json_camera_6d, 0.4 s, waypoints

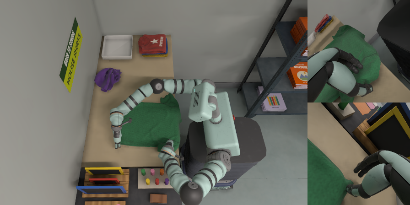R -212 248 1368, -3 51 86, -7 85 -52, 28, tips 13 19 104, 18 59 105, 3 60 105. L 106 278 1336, 13 52 85, -3 86 -52, 36, tips 13 -15 105, 18 -64 105, 3 -63 105. Base. Camera 2129, -1 -52 -86
{"right": {"position": [-0.212, 0.248, 1.368], "rotation": [0.997, 0.074, -0.007, -0.067, 0.854, -0.516], "gripper": 0.028, "thumb": [0.013, 0.019, 0.104], "index": [0.018, 0.059, 0.105], "middle": [0.003, 0.060, 0.105]}, "left": {"position": [0.106, 0.278, 1.336], "rotation": [0.991, -0.040, -0.130, -0.033, 0.856, -0.516], "gripper": 0.036, "thumb": [0.013, -0.015, 0.105], "index": [0.018, -0.064, 0.105], "middle": [0.003, -0.063, 0.105]}, "base": [0.000, 0.000, 0.000]}

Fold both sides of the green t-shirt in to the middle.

{"right": {"position": [-0.210, 0.255, 1.383], "rotation": [0.997, 0.077, -0.001, -0.067, 0.853, -0.518], "gripper": 0.028, "thumb": [0.013, 0.020, 0.104], "index": [0.018, 0.060, 0.105], "middle": [0.003, 0.060, 0.105]}, "left": {"position": [0.108, 0.289, 1.355], "rotation": [0.994, -0.026, -0.106, -0.033, 0.858, -0.513], "gripper": 0.036, "thumb": [0.013, -0.015, 0.105], "index": [0.018, -0.065, 0.105], "middle": [0.003, -0.063, 0.105]}, "base": [0.000, 0.000, 0.000]}
